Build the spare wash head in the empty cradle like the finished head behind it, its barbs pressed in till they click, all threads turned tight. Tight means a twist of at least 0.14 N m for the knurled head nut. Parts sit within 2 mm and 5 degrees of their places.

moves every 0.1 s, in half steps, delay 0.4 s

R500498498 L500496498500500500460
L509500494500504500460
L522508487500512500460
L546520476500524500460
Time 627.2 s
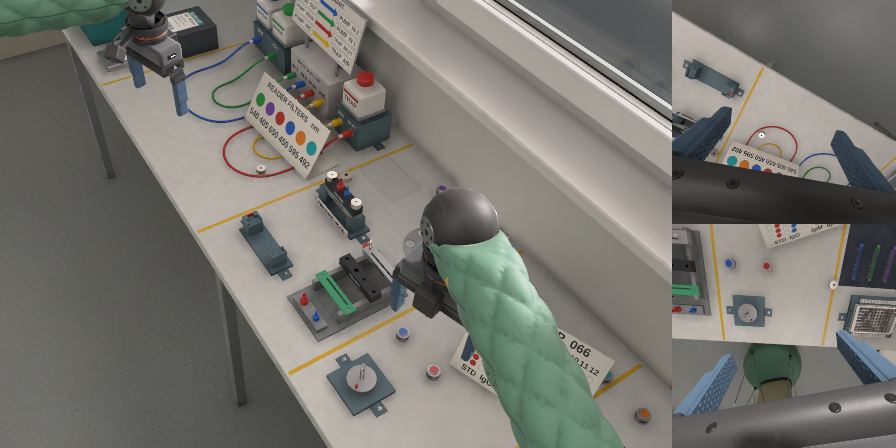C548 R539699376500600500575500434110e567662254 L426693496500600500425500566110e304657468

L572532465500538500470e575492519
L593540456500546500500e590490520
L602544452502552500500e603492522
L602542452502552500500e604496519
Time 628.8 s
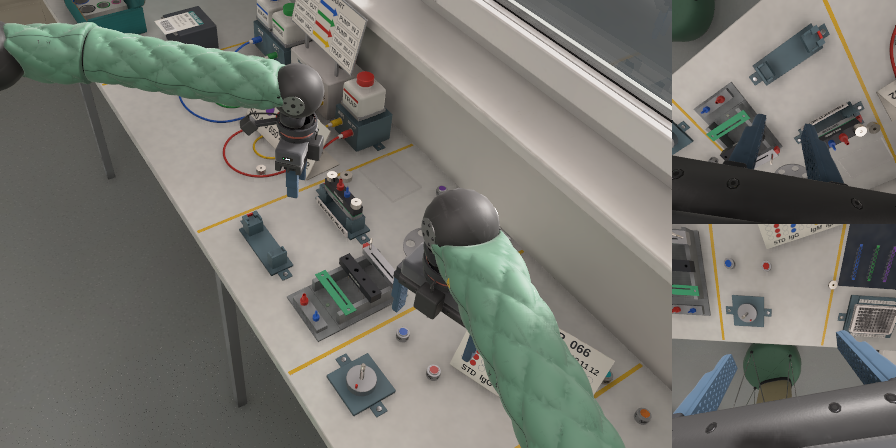C548 R540699376500600500575500434110e567662254 L495725468499600500534500594040e368659475

L599544455500552500500e616544470
L588546459500546500500e606548470
L571544467500538498500e588548474
L545538479502524498500e561540481
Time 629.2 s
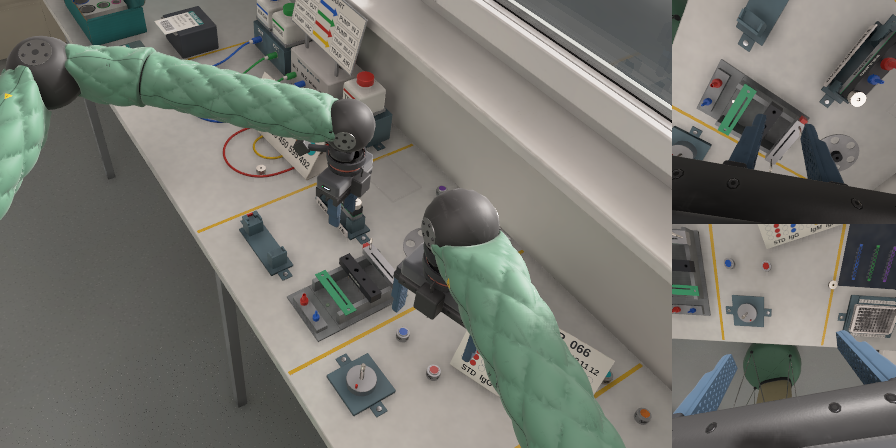C548 R540699376500600500575500434110e567662254 L516735459500600500566500575040e390666472

L518532490502512498500e537532490
L502518500e522524496
L498508500e516520497
Le515512495
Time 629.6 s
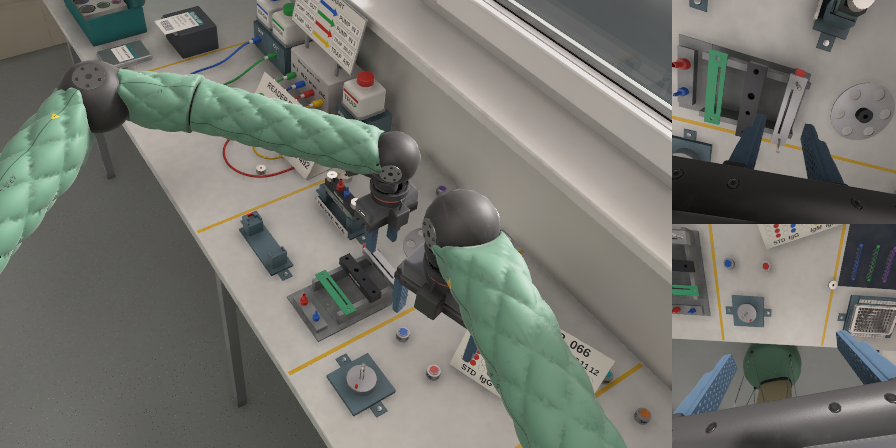C548 R540699376500600500575500434110e567662254 L531744453499600500584501555040e404672468

hold
hold
L496506499
L496524501
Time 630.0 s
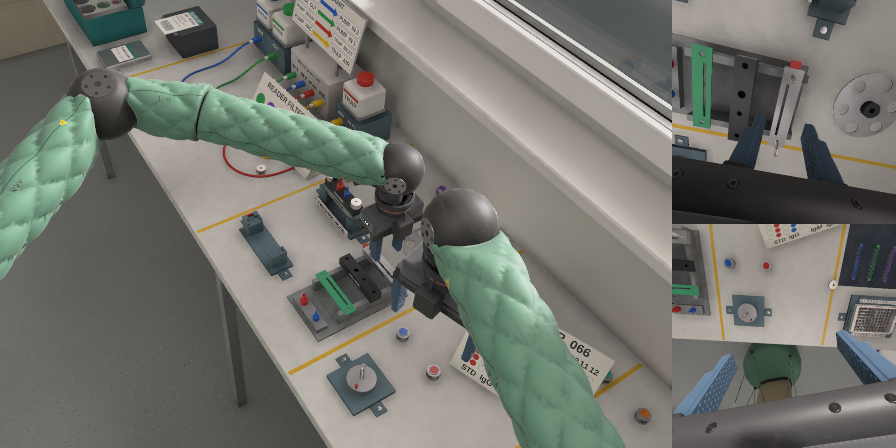C548 R540699376500600500575500434110e567662254 L533748452500600500585500552040e407675468

L496542501
L496556501498500500500
L496552501e518536498
L496542501
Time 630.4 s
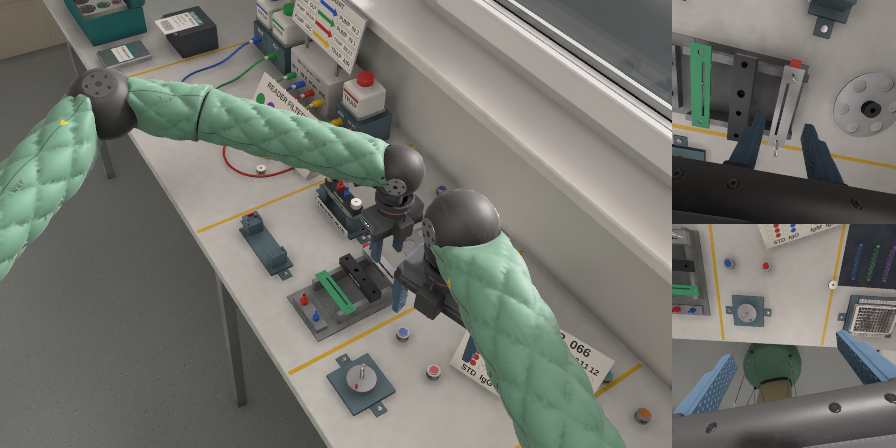C548 R540699376500600500575500434110e567662254 L533749452500600501585500553040e407675468

L498520500
L498508498
hold
L498496498500500500460
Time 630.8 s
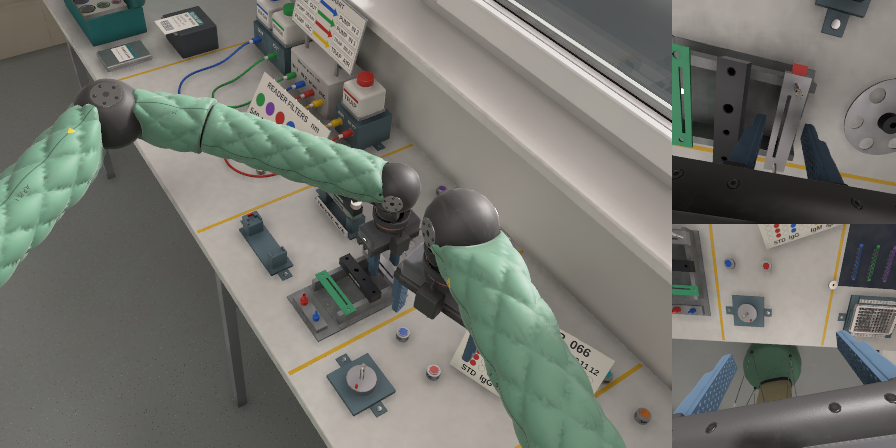C548 R540699376500600500575500434110e567662254 L533761453500600500585500553040e408681469

hold
hold
hold
hold
L496498501
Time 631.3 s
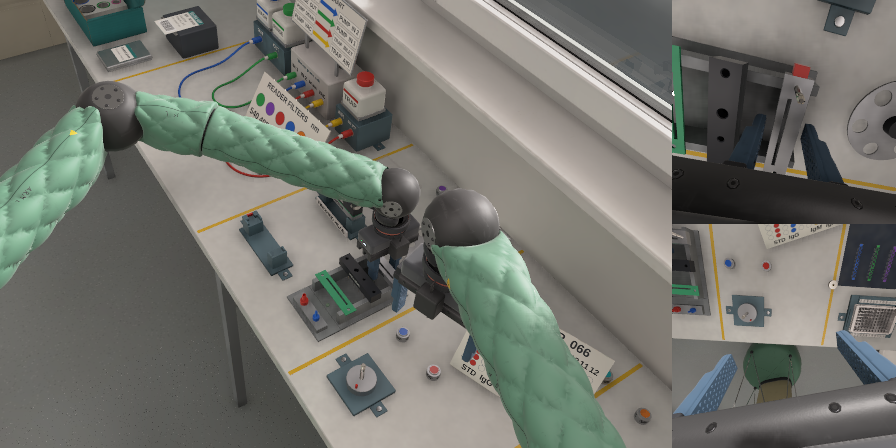C548 R540699376500600500575500434110e567662254 L533762452500600500585500553038e409682469

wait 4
L498480500
L494460501
L481430506e488476500
L460416512e469468508
L424438526e437474523
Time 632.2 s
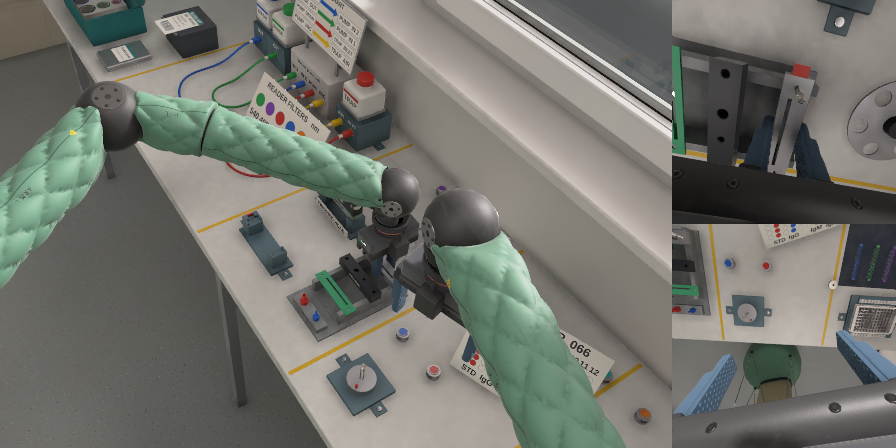C548 R540699376500600500575500434110e567662254 L533762452500600500585501552023e409682469

L393474536e411490535
L380500541e402508539
L380502541500500500500e399510535
L380504541e398512531
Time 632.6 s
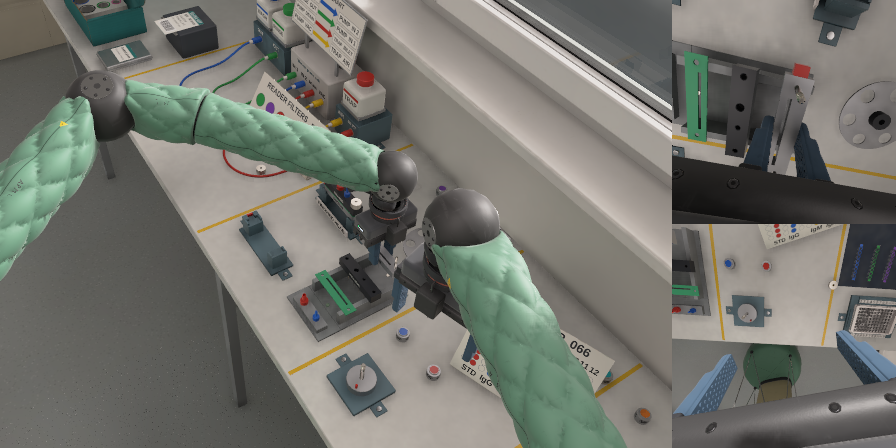C548 R540699376500600500575500434110e567662255 L527749454500600500585500553023e399674471

L378502542e393510526
L379502539e398514521
L382506541e397518517
L403522534e423524512
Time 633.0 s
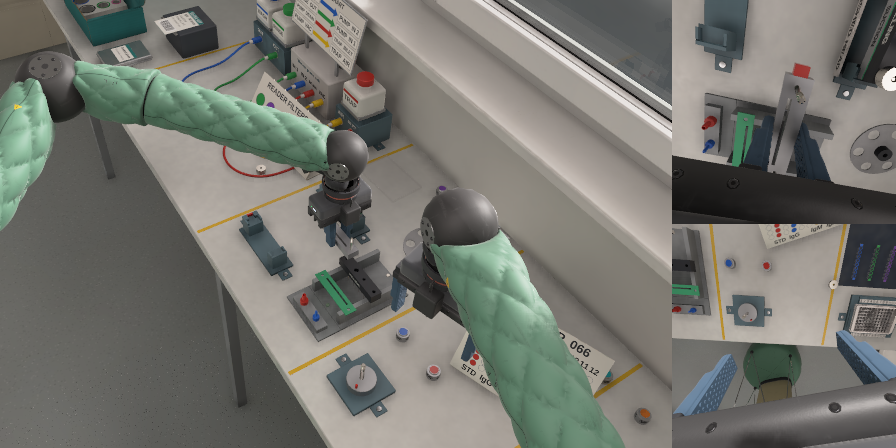C548 R540699376500600500575500434110e567662254 L507748461500600500585500552023e382674477

L430540525e449528509
L464542512
L488530502
L498514498
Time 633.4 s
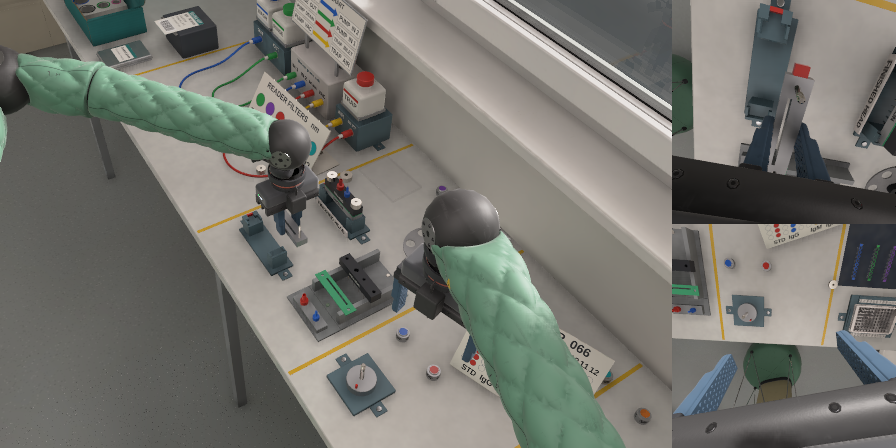C548 R540699376500600500575500434110e567662254 L482749469501600500585499552023e357675481

hold
hold
hold
hold
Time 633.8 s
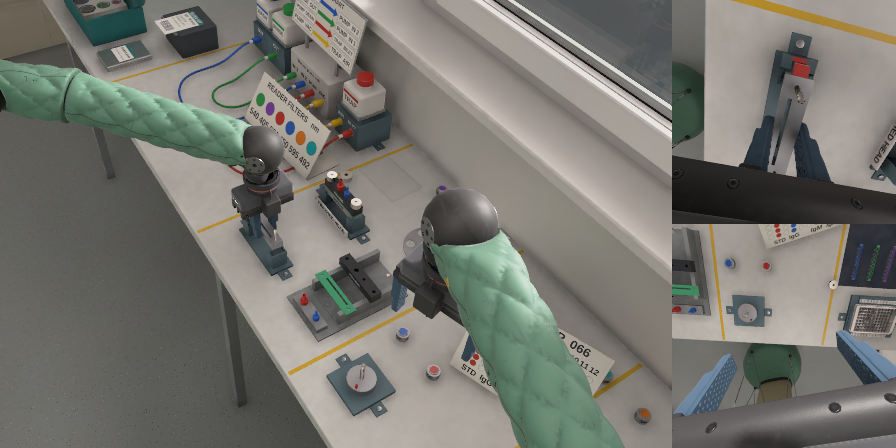C548 R540699376500600500575500434110e567662254 L473758472500600500585500552023e348679483

hold
L498496498
hold
hold
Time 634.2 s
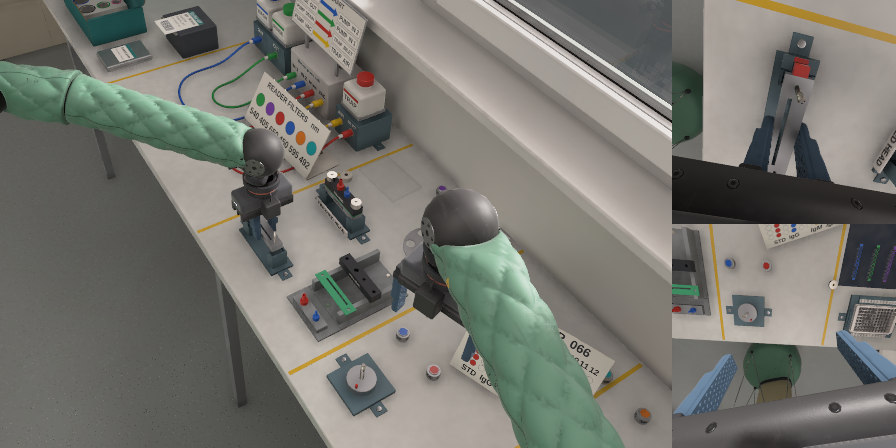C548 R540699376500600500575500434110e567662254 L473758472500600500585500553023e348679483

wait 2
L498500498
L500502498
L500506498
L498508500
L498510500
L498508500
L498508498
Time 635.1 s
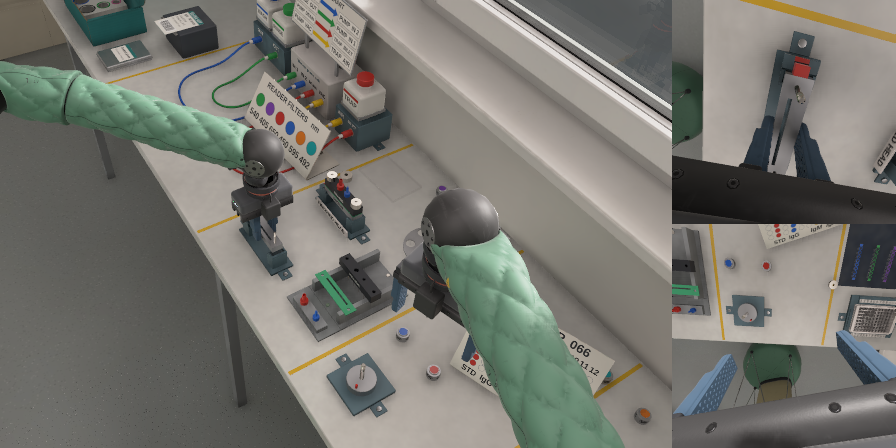C548 R540699376500600500575500434110e567662254 L473759472500600500585500553023e348679483

L498506498
L498502498
hold
hold
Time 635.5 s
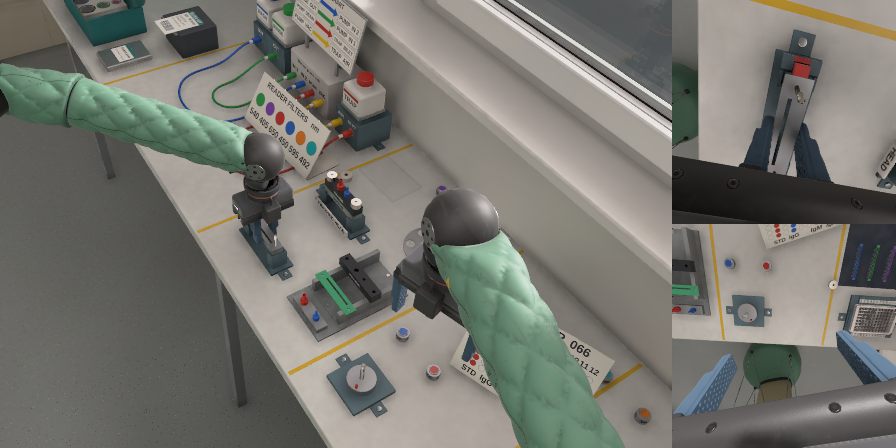C548 R540699376500600500575500434110e567662254 L473761472500600500585500553023e349681483

L498500498498500500512
hold
hold
hold
L498492500
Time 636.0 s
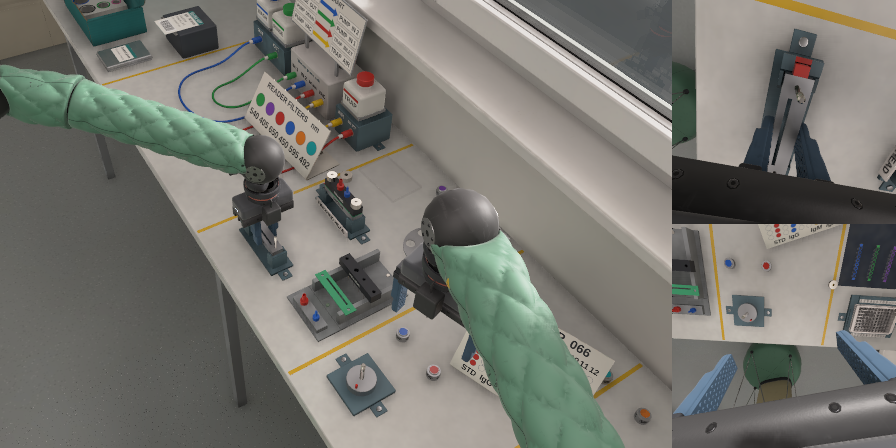C548 R540699376500600500575500434110e567662254 L473762472500600500585500553023e349681483

L498476500e512490498
L500452498502500500500
L503416493
L514408481
L546436454e560474492
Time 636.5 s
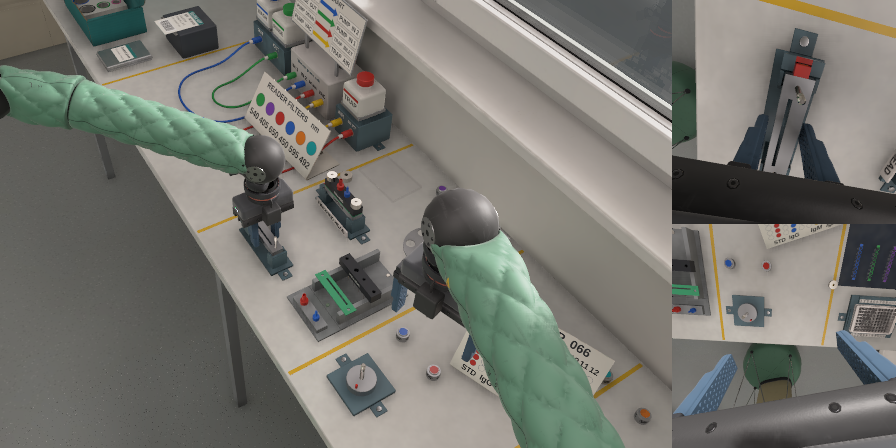C548 R540699376500600500575500434110e567662254 L473762472500600499585501552035e349681483

L574476425e598478488
L588502410e616490486
L589508408e615502484
L587510408e618504480
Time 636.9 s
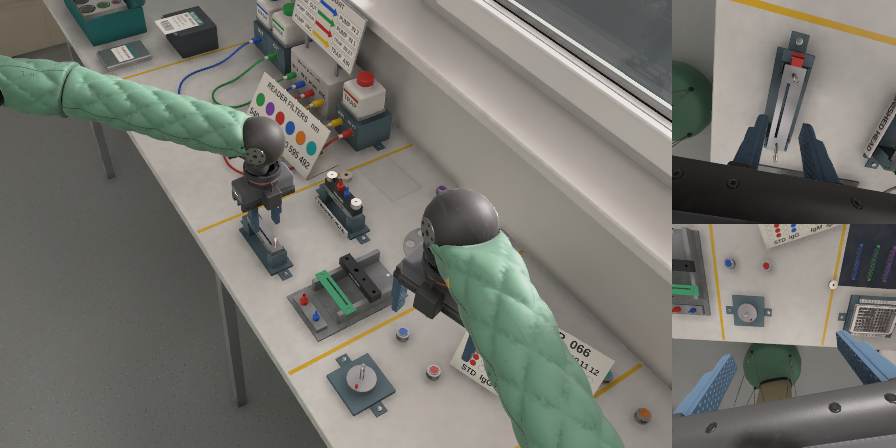C548 R540699376500600500575500434110e567662254 L475746470500600500585500553035e352674481

L582512414e610508477
L570516426e601510475
L554522444
L530524467
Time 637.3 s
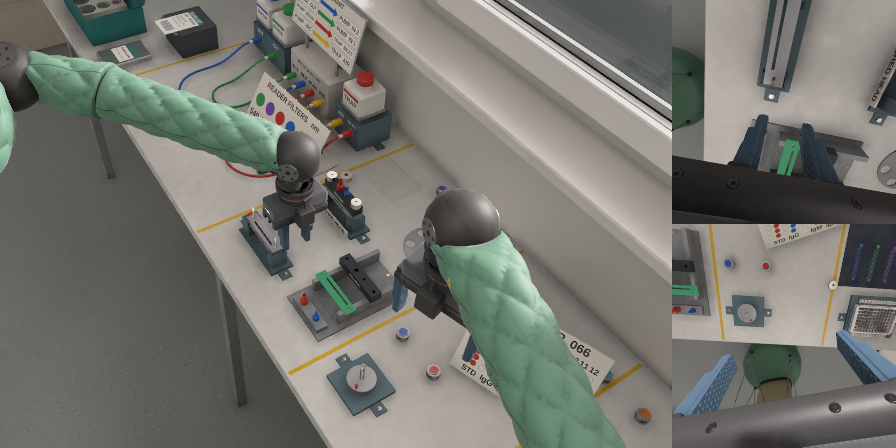C548 R540699376500600500575500434110e567662254 L491747454500600500585500552035e369671479

L508522488
L498514498
hold
hold
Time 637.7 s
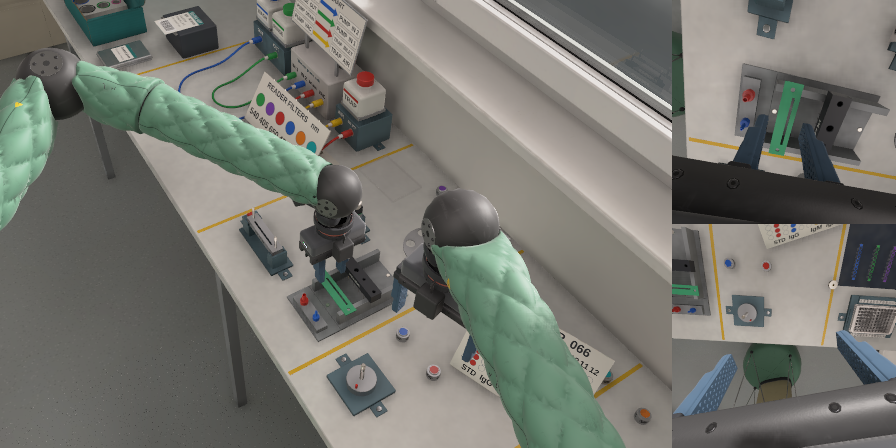C548 R540699376500600500575500434110e567662255 L507751439499600500585500553035e388671475

L498510500
L498524500
L498530502
L498524500
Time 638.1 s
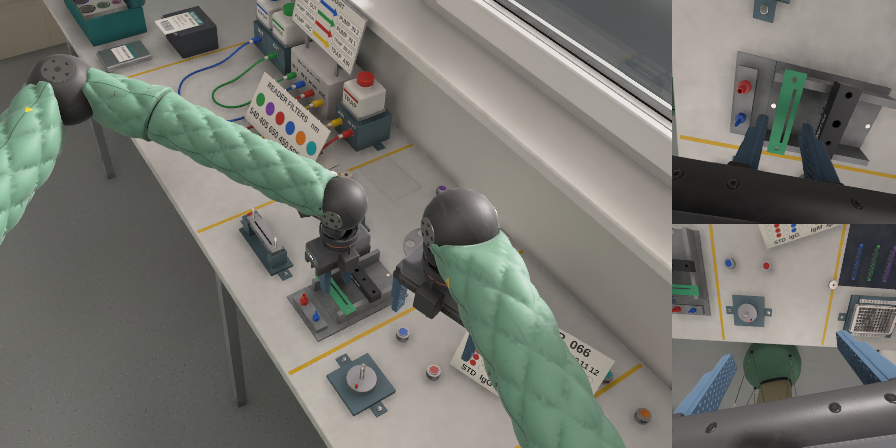C548 R540699376500600500575500434110e567662254 L509754438500600500585500553035e390674475

L498514500
hold
hold
L496496499500500500485
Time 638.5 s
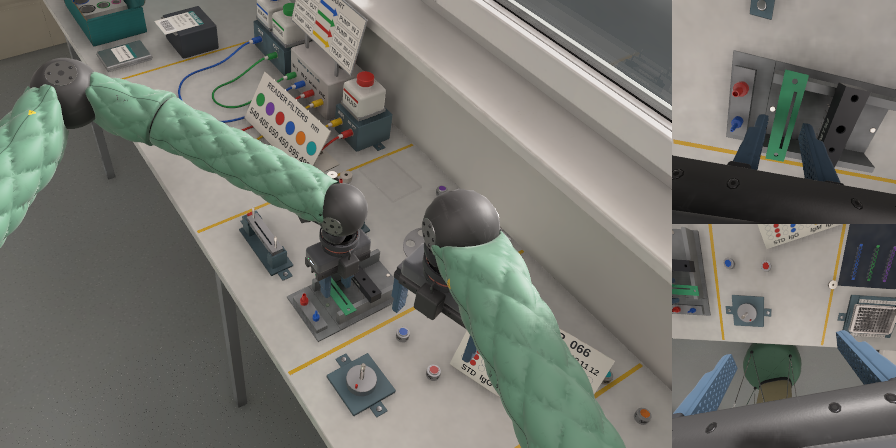C548 R540699376500600500575500434110e567662254 L509758438500600500585500552035e391676475

Le511500496
hold
hold
hold
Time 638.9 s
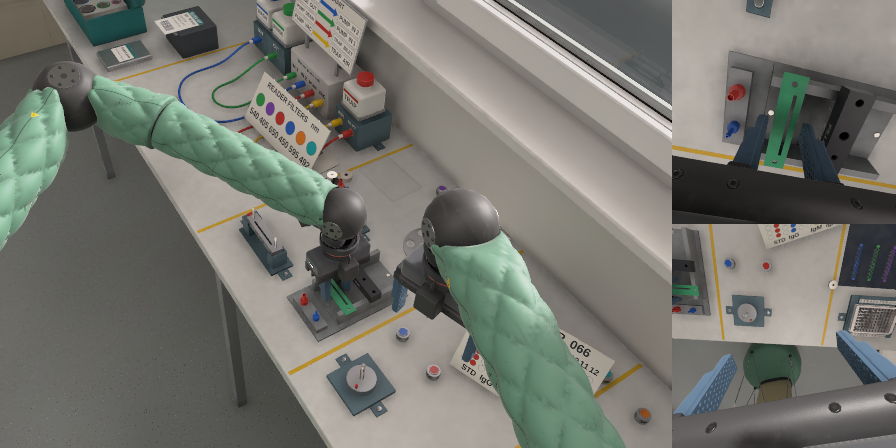C548 R540699376500600500575500434110e567662254 L509760438500600500585500552035e391677475

hold
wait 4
L496482501
L496462501500498498500
L493432504500490498500
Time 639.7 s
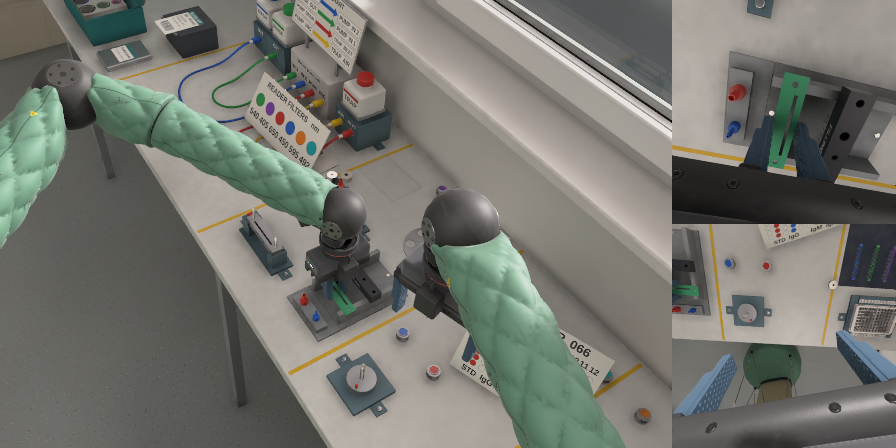C548 R540699376500600500575500434110e567662254 L509760438500600500585500553023e391676475

L488414509500476500500e491464494
L479432517500454500500e483468497
L472468524500434500500e482478500
L468494531500422500500
L468496531500422500500
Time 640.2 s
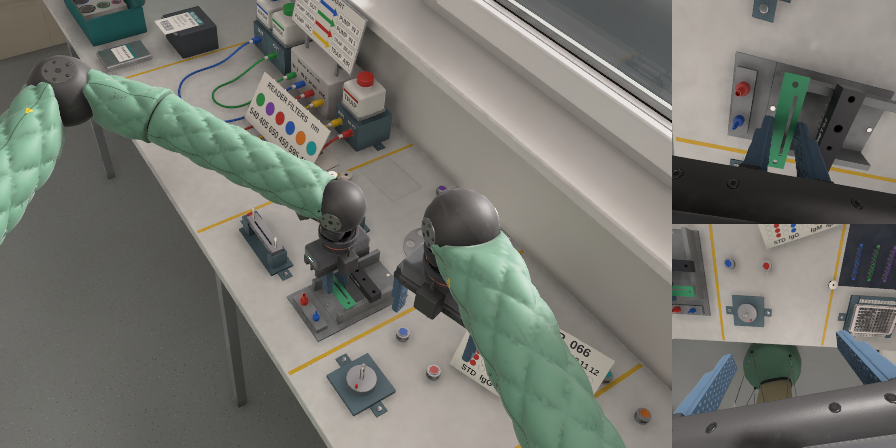C548 R540699376500600500575500434110e567662254 L508751438501600500582500557023e388671475

L466496532500420500500e476494505
L465494530500420500500e478488503
L465494530500420500500e476490503
L467496529500422500500e478492503
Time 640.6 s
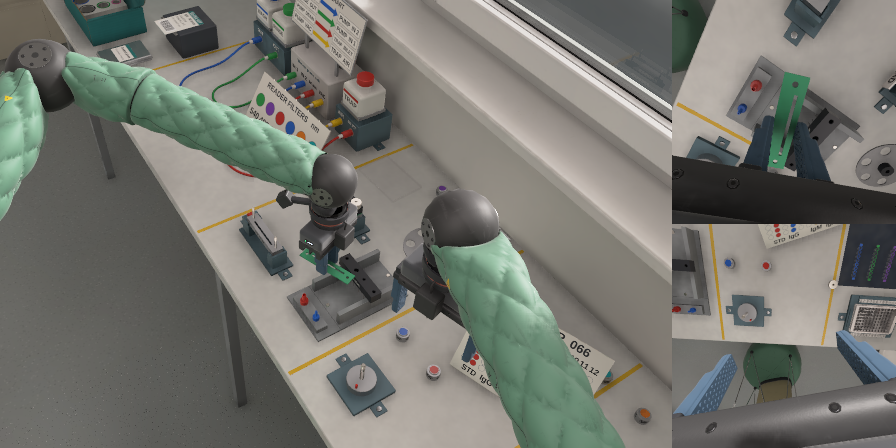C548 R540699376500600500575500434110e567662254 L503745444500600500548500588023e381666475

L468496531500422500500e480494502
L466494532500420500500e478490501
L465496530500420500500e478492501
L467496529500422500500e480496502
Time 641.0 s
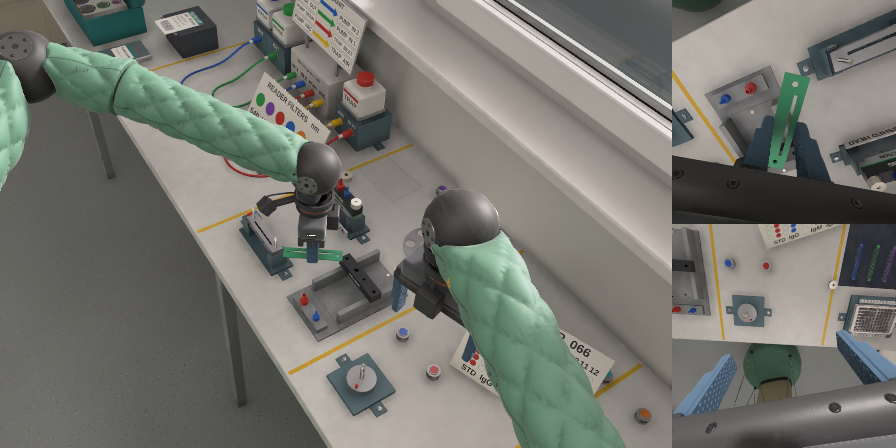C548 R540699376500600500575500434110e567662254 L497745449500600500500500600023e375663476

L468494531500422500500e480492500
L468496531500422500500e482490500
L467494529500422500500e480492500
L465494530500420500500e480492500
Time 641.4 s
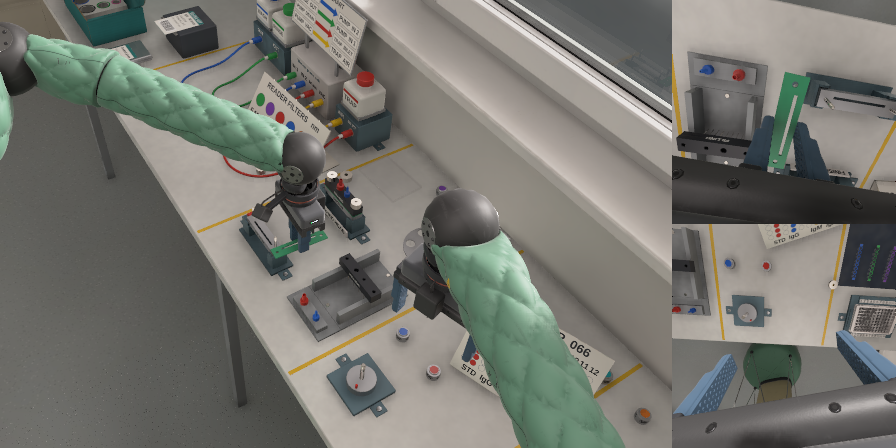C548 R540699376500600500575500434110e567662254 L490745455500600500446500584023e368660476

L465496530500420500500e481490498
L468496531500422500500e481490498
L468496531500422500500e484494499
L467496529500422500500e484494499
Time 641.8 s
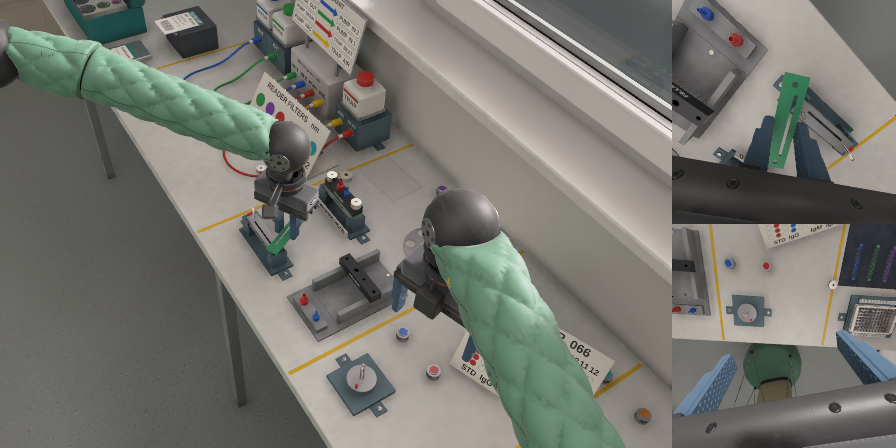C548 R540699376500600500575500434110e567662254 L483744462500600500407500536023e360656475

L469498527500430500500e487496499
L476504521500442500500e489514506
L484512513502464500500e495532513
L491520506502484500500e503540516
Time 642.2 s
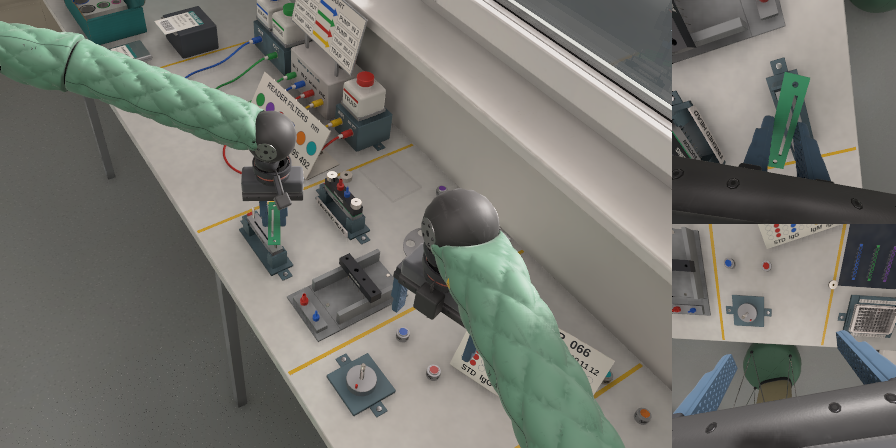C548 R540699376500600500575500434110e567662254 L478744468500600500401500488023e355653474

L496516501500496500500
hold
hold
hold
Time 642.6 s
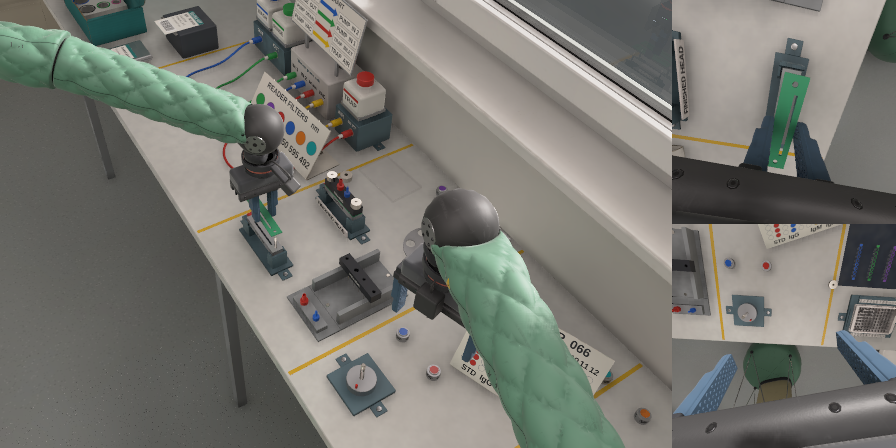C548 R540699376500600500575500434110e567662254 L473746472500600500414500449023e350656476

hold
hold
L498500500
L498502500
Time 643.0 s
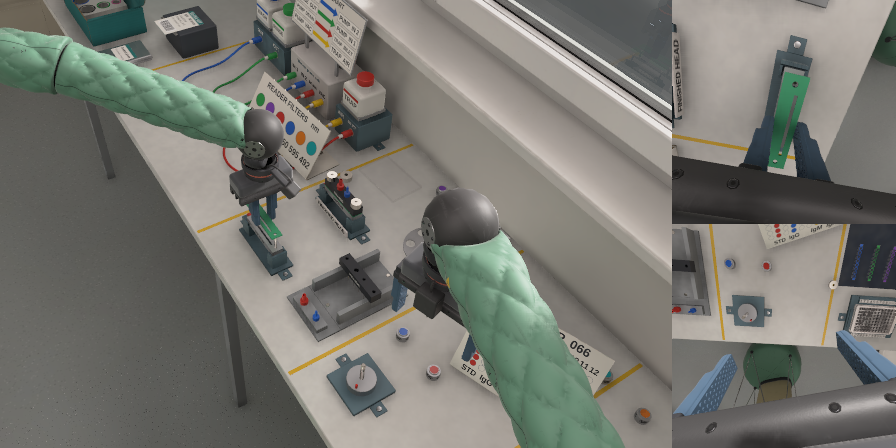C548 R540699376500600500575500434110e567662254 L473747472500600500415500448023e350657476

L498504498
L498506498
L498510498
L498510500
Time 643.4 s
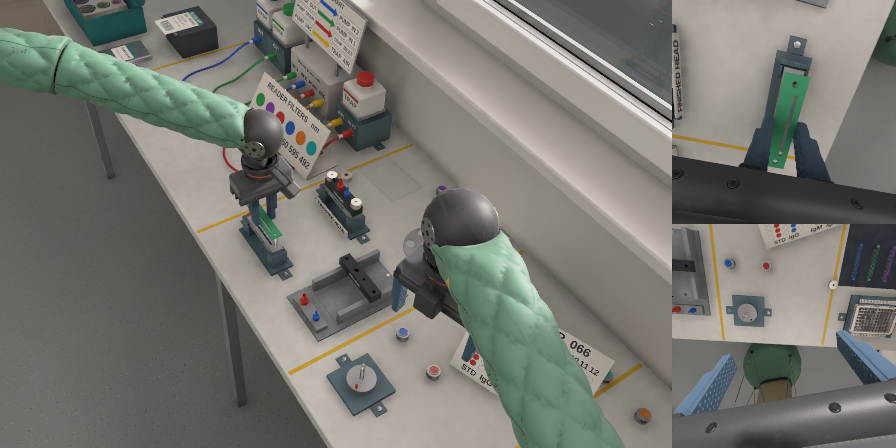C548 R540699376500600500575500434110e567662254 L473748472500600500415500448023e350657476

L498510500
L498510500
L498510498
L498508498
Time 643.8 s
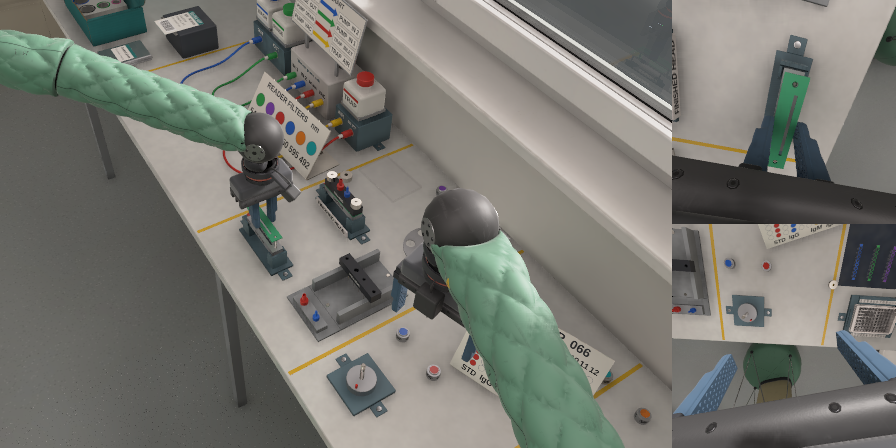C548 R540699376500600500575500434110e567662254 L473750472500600500415500448023e351658476

L498508498
L498508500
L498510500
L496510501
